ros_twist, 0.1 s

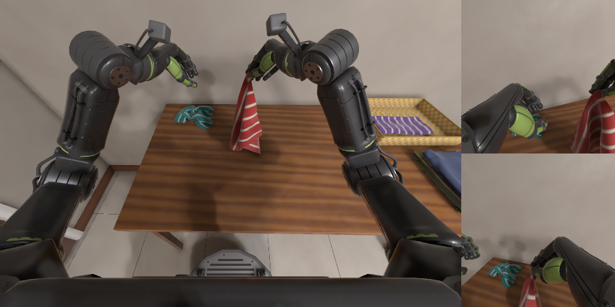R 561 -58 1126, 34 56 -76, 94 -13 33, 0, tips 15 41 125, 22 51 126, 4 50 126, -12 46 122, -28 49 109. L 544 104 1121, 34 -50 -80, -93 -9 -34, 22, tips 15 -29 124, 21 -65 125, 4 -66 125, -13 -66 122, -28 -67 109. Base. Head 0 52. Camera 99 0 1354, 61 0 -79, 0 -100 0

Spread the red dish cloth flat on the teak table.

right_twist: {linear: {x: -0.003, y: -0.024, z: 0.030}, angular: {x: -0.44, y: 0.05, z: 0.00}}
right_gripper: {position: 0.000}
right_thumb: {thumb_x: 0.000, thumb_y: 0.000, thumb_z: 0.000}
right_index: {index_x: 0.000, index_y: 0.000, index_z: 0.000}
right_middle: {middle_x: 0.000, middle_y: 0.000, middle_z: 0.000}
right_ring: {ring_x: 0.000, ring_y: 0.000, ring_z: 0.000}
right_little: {little_x: 0.000, little_y: 0.000, little_z: 0.000}
left_twist: {linear: {x: -0.035, y: 0.085, z: 0.073}, angular: {x: 0.00, y: 0.00, z: 0.00}}
left_gripper: {position: 0.022}
left_thumb: {thumb_x: 0.000, thumb_y: 0.000, thumb_z: 0.000}
left_index: {index_x: 0.000, index_y: 0.000, index_z: 0.000}
left_middle: {middle_x: 0.000, middle_y: 0.000, middle_z: 0.000}
left_ring: {ring_x: 0.000, ring_y: 0.000, ring_z: 0.000}
left_little: {little_x: 0.000, little_y: 0.000, little_z: 0.000}
cmd_vel: {linear: {x: 0.000, y: 0.000}, angular: {z: 0.00}}
head: {pan: 0.00, tilt: 0.00}
